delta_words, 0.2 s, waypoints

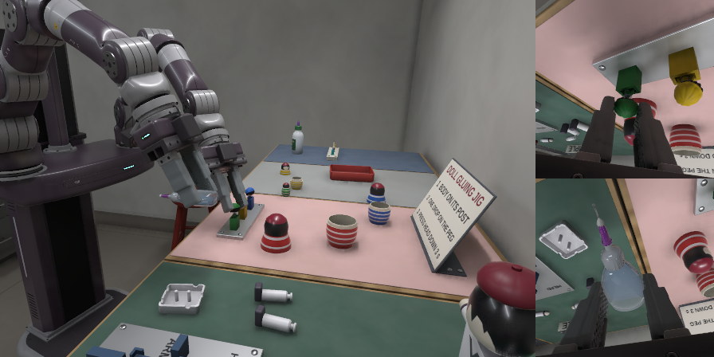R -105 189 522, 45 88 -17, 36 0 93, 38. L -63 262 661, 35 81 -47, 80 0 60, 23. Base. Camera 324, 0 30 95, 100 -1 0

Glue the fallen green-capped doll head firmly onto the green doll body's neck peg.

R right 0 close 1 L right 1 down 3 close 4 B500500500
